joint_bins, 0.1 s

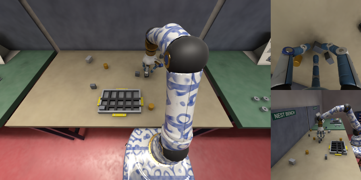R joints -13 22 -6 92 2 66 -95, 525 61 912, 0 -1 -100, -18 98 -1, 36, tips 0 -26 147, 23 13 147, -23 13 147. Torso joints 403. Base. Head 0 55. Camera 12 151 1416, 57 0 -82, 0 -100 0

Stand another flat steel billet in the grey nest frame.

128 129 128 129 128 126 128 52 128 132 128 125 126 128 131 126 128 128 128 128 128 128 128
